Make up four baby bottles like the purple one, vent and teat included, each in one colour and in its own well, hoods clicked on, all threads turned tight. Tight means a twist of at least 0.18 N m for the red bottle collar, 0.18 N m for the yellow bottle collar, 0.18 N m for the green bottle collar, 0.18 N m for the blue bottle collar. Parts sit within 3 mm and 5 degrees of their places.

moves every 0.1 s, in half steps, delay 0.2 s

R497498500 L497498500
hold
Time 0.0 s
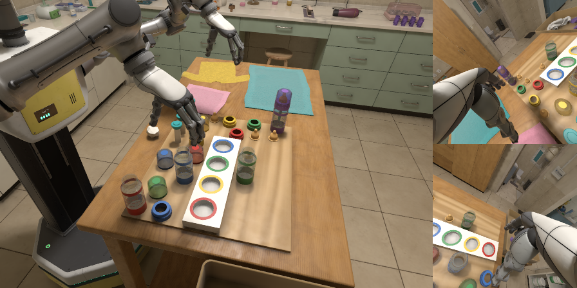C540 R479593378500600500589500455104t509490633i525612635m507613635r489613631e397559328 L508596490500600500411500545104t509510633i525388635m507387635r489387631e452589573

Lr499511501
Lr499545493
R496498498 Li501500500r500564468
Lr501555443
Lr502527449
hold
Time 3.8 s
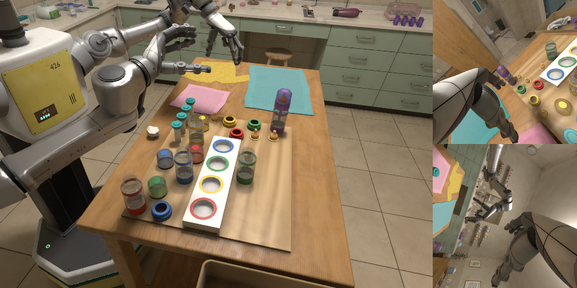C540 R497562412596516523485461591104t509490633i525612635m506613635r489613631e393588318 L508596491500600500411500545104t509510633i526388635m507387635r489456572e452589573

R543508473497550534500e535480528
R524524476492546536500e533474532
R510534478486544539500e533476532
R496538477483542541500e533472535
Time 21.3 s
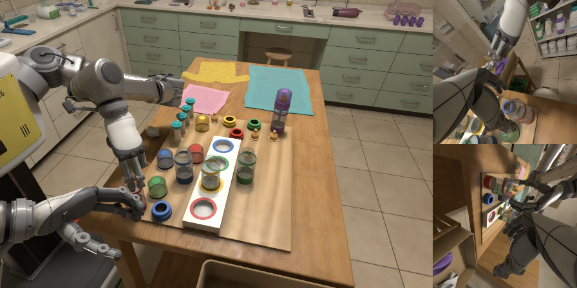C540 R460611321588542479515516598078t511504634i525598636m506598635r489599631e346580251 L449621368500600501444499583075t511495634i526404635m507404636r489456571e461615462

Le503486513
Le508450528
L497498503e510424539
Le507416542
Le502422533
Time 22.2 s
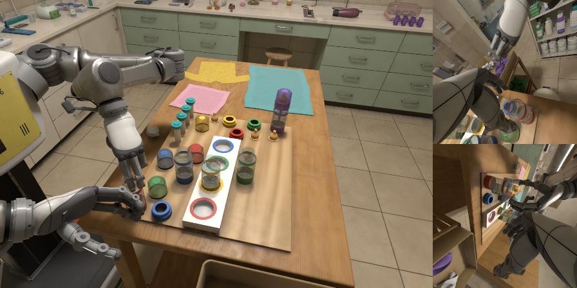C540 R460612321588542479515516598078t511504634i525598636m506598635r489599631e346580251 L449621368500600501444499583075t511495634i526404635m507404636r489456571e462594471

hold
L497518503499502498500t500498500i500503500m500502500
L494538502t501495500i500506500m500505500
L494546502
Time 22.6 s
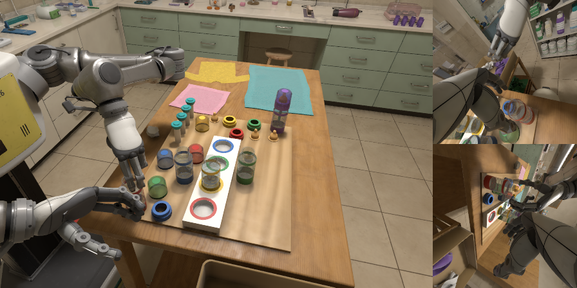C540 R460611321588542479515516598078t511504634i525598636m506598635r489599631e346580251 L449622368500600500444500583075t511495634i526404635m507404636r489456571e462595472

L497544503t501496500i500506500m500505500
L497534503t501496500i500505500m500505500
L497522503t501496500i500505500m500505500
L498512501t501496500i500505500m500505499
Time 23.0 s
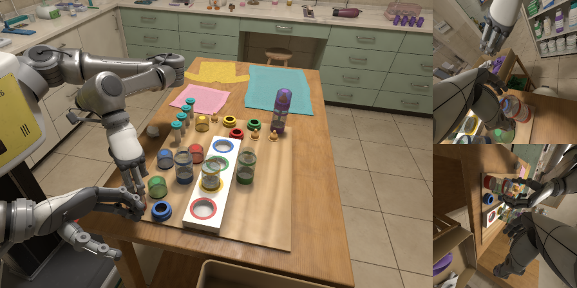C540 R460611321588542479515516598078t511504634i525598636m506598635r489599631e346580251 L448631368500600500445500583064t512490634i526411635m507409636r489456571e461603472

Lt501496500i500505500m500506499
Lt501496500i500505500m500505500
Lt501496500i500505500m500505500
Lt501496500i500501500m500504500
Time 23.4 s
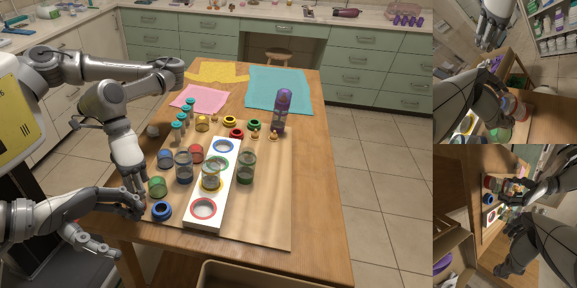C540 R460611321588542479515516598078t511504634i525598636m506598635r489599631e346580251 L448634368500600500445500584052t513485634i526417635m507416635r489456571e461604472

Lt500501500i500499500m500505500
Lt500496500i499502500m500502500
L500494503t501487499i499507499m500505499r500500498
L504474502t502479497i499510499m500507498r500500497
L514450501t502478496i499510498m500509497r500500497
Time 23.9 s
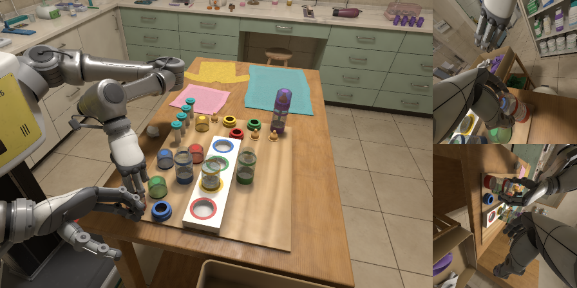C540 R460611321588542479515516598078t511504634i525598636m506598635r489599631e346580251 L448633368500600500445500584048t513484634i525420635m507419636r489456571e461604472

L537432500t502478496i499512498m500511497r500500497
L560430496t501479496r500500497
L583456495t501479496r500500497
L597488493t501479496r500499497
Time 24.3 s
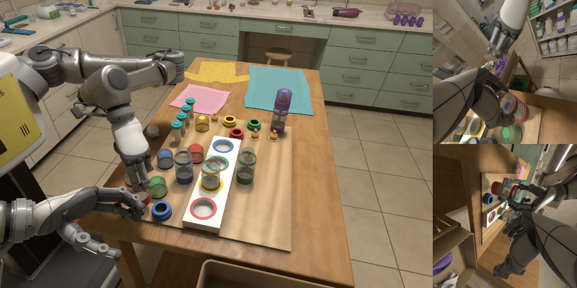C540 R460611321588542479515516598078t511504634i525598636m506598635r489599631e346580251 L456621368500600500445500583046t513482634i526420636m507420635r489456567e462595473

L604506492t501479496r500499497
L604510492t501479496r500499497
L601512492t501479496r500499497e502506487
L594512493t501479496e503502485
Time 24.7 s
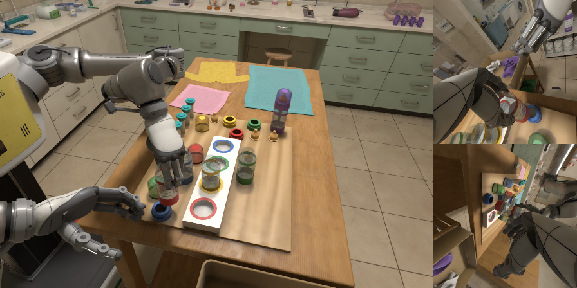C540 R461611321588542479515516598078t511504634i525598636m506598635r489599631e346580251 L478621366499600501445499584046t513482634i526420636m507420635r489455563e462595473

L575516496t501479496r500499498
L548520498t501479496r500499499
L521514500t501479496
L504504502t502479496
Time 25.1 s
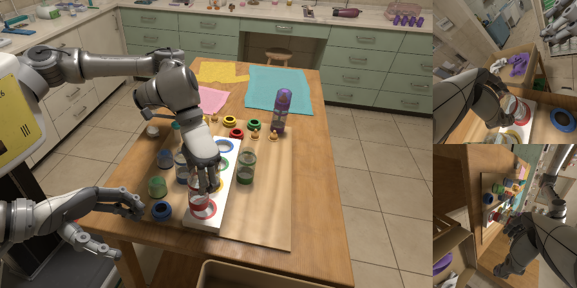C540 R460611321588542479515516598078t511504634i525598636m506598635r489599631e346580251 L494624364500600500445499584046t513482634i526420636m507420635r489454560e462596470

Lt502479496
Lt502479496
Lt502479496
Lt502479496
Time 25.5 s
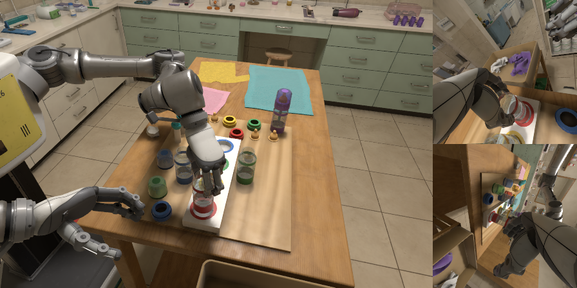C540 R460611321588542479515516598078t511504634i525598636m506598635r489599631e346580251 L495625364500600500445500584046t513482634i526420636m507420635r489454560e462596470

L498500501t502479496
L499502498t502479496
L499506498498500501500t502479496
L497508500t502479496
L498508501t502479496
L498508501t502479496
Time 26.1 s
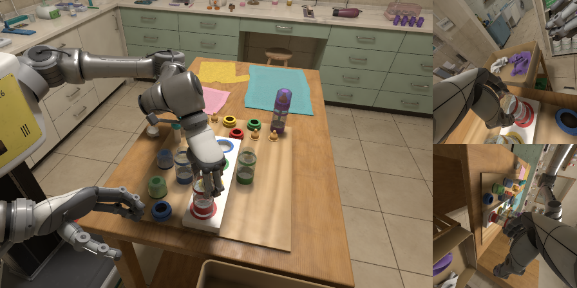C540 R460611321588542479515516598078t511504634i525598636m506598635r489599631e346580251 L495626364500600500445500583046t513482634i526420636m507420635r489454560e462597470

L498510504t502479496
L498510504t502479496
L498510501t502479496
L498514501t502478496
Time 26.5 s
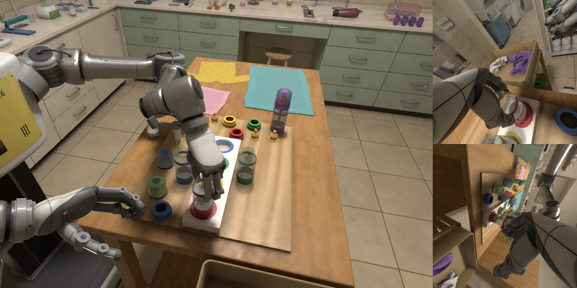C540 R460611321588542479515516598078t511504634i525598636m506598635r489599631e346580251 L495628364500600500445500583046t513482634i526420635m507420635r489454560e462599470

L498518501t502478496
L498498501500500500500t502478496
Lt502477496m500509498
L499498498t502477496
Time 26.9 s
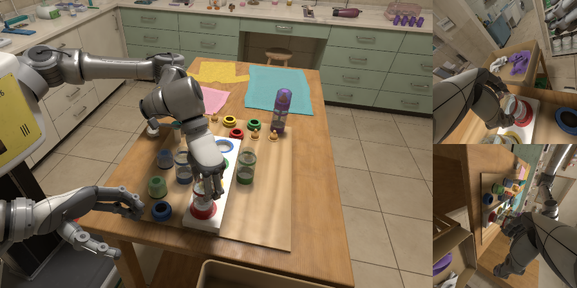C540 R460611321588542479515516598078t511504634i525598636m506598635r489599631e346580251 L495629364500600499445501583046t513484634i526422635m507421635r489454560e462599470

Lt502477496
Lt502478496
Lt502478496
L498494501500500500500t502477496
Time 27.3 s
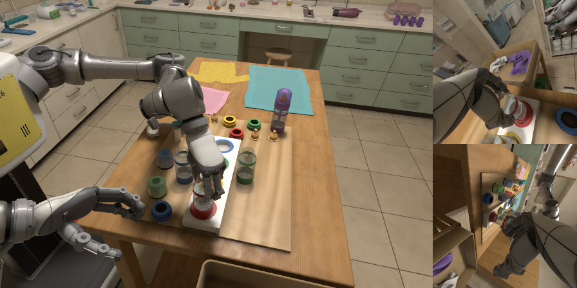C540 R460611321588542479515516598078t511504634i525598636m506598635r489599631e346580251 L495629364500600499445501583046t513483634i526421635m507421635r489454560e462599470

L497482503t502477496
L496476501t502477496
Lt502477496
L497494503t502477496
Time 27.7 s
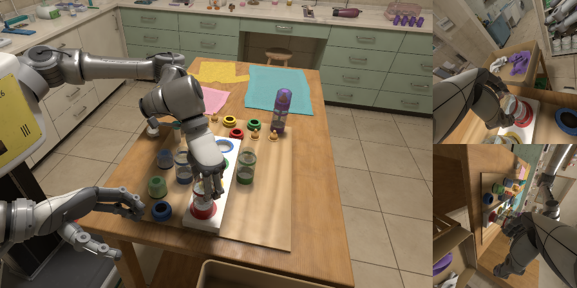C540 R461611321588542479515516598078t511504634i525598636m506598635r489599631e346580251 L495627363500600499445500584046t513483634i526421635m507421635r489454560e462597470

Lt502477496
Lt502478496
L500498503503500500500t502478496
L502496506t502477496
L502496506t502477496
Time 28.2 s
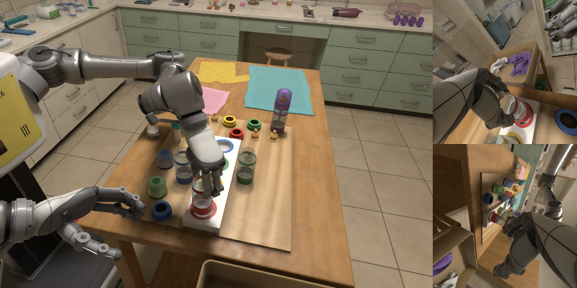C540 R460611321588542479515516598078t511504634i525598636m506598635r489599631e346580251 L495626364500600500445500583046t513483634i526421636m507421635r489454560e462597469

L501498504t502477496i498511498
L498502504t502478496
L497506503t502478496
L498510501t502478496
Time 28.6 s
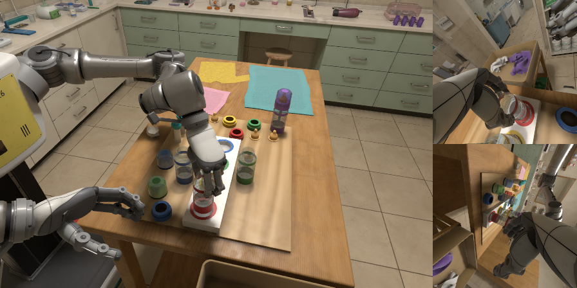C540 R460611321588542479515516598078t511504634i525598636m506598635r489599631e346580251 L496626364500600501445499583046t513483634i526421636m507420635r489454560e462597470

L498510501t502478496
L498510501t502478496
L497510503t502477496
L498510504t502477496
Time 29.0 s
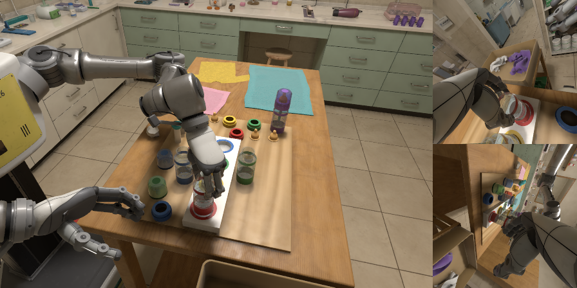C540 R460611321588542479515516598078t511504634i525598636m506598635r489599631e346580251 L496628364500600501445499583046t513483634i526421636m507420635r489454560e462598470

L500510503t502478496
L498510501t502478496
L498508501t502478496
L498506501t502478496
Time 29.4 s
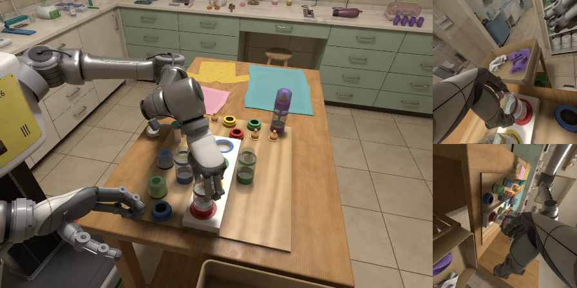C540 R460611321588542479515516598078t511504634i525598636m506598635r489599631e346580251 L496630364500600501445499583046t513483634i526421636m507420635r489454560e462600470

Lt502478496
Lt502478496
Lt502478496
Lt502478496
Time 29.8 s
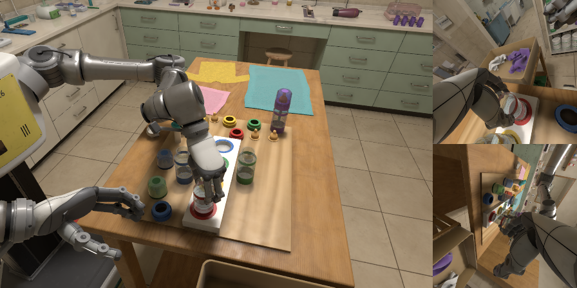C540 R460611321588542479515516598078t511504634i525598636m506598635r489599631e346580251 L495632364500600501445499583047t513483634i526421636m507420635r489454560e462600470

Lt501487499i499506499m500505499
Lt500499500i500501500m500501500
Lt500501500i500499500m500499500
hold
Lt500500499i500499500m500499500
Lt500501500i500499500m500499500
L498490504t499504500i500495500m500495500
L498474504t499507500i499489500m500490500r500502505
L497450503t499508500i499488500m500488500r500503507
L497426503t499508500i499489500m500489500r500503507
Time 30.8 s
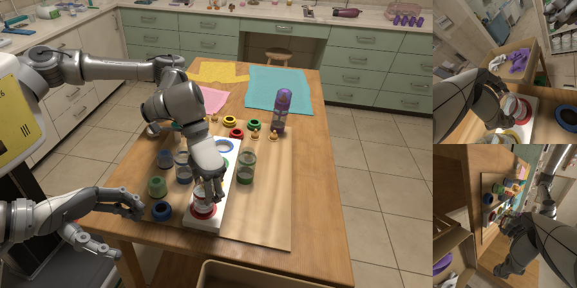C540 R460611321588542479515516598078t511504634i525598636m506598635r489599631e346580251 L496631364500600501445499583055t512487634i527416636m507416636r489454560e462599470

L489426520t499504500r500501506
L472454556t500501500r500500504
L458480583
L455496594r500500502e476494592
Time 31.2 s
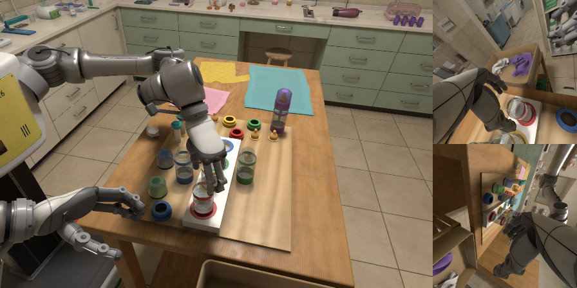C540 R460612320588542480515516598078t511504634i525598636m506598635r489599631e346580251 L493617369500600501445499583076t511495634i525403636m507403636r489457570e462592474

L455504594
L455510592
L460516579
L470522554
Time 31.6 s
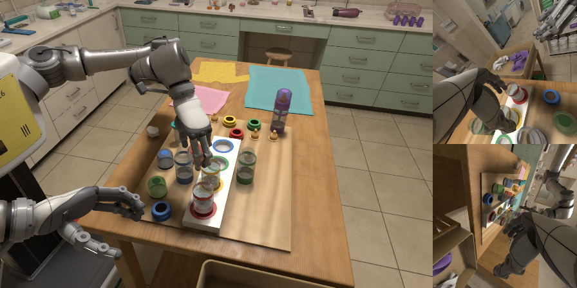C540 R460611321588542480515516598078t511504634i525598636m506598635r489599631e346580251 L484617389501600500445500583075t511495634i525403636m507403636r489457571e455591494

L482520531
L492512515
hold
hold
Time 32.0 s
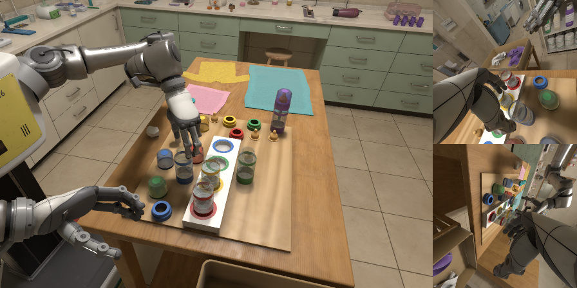C540 R460611321588542479515516598078t511504634i525598636m506598635r489599631e346580251 L480621397500600500445500583075t511495634i525403636m507403636r489457571e451592503

hold
hold
L499518498t500498500m500501500
L499540498t501495500i500503500m500505500
L497550500
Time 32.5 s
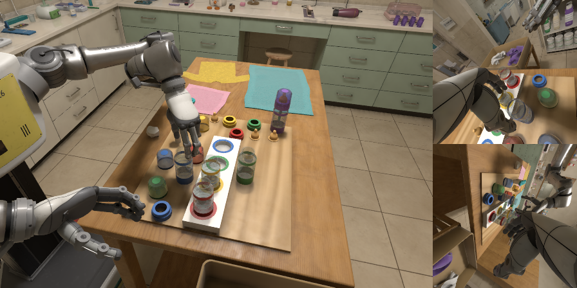C540 R460611321588542479515516598078t511504634i525598636m506598635r489599631e346580251 L480621397500600501445499583075t511494634i525403636m507403636r489457571e451593503

L498544501499498498500t501495500m500505500
L498534501t501495500i500503500m500505500
L498524501i500503500m500505500
L498512501t501496500i500503500m500505500
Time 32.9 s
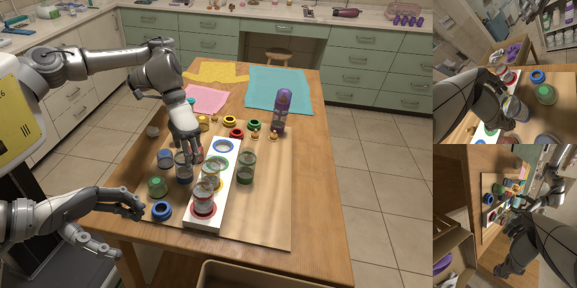C540 R461611321588542479515516598078t511504634i525598636m506598635r489599631e346580251 L480631397500600500444500583066t512489634i525406636m507409636r489457571e450599504

Lt501496501i500504500m500505500
Lm500505500
Lt501496500i500504500m500505500
Lt501496500i500504500m500505500
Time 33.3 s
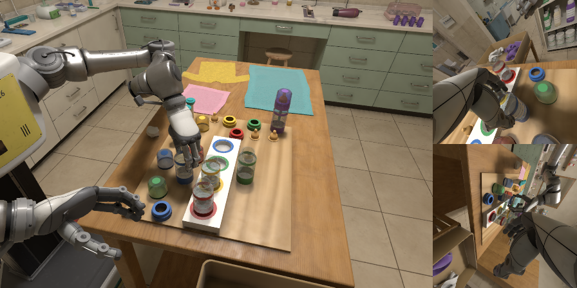C540 R460611321588542479515516598078t511504634i525598636m506598635r489599631e346580251 L480634397500600500444500583056t513484634i525410636m507415636r489457571e450600504

Lt500501500i500505500m500501500
Lt500501500i500505500
L498494501i500505500
L501474504i500506500
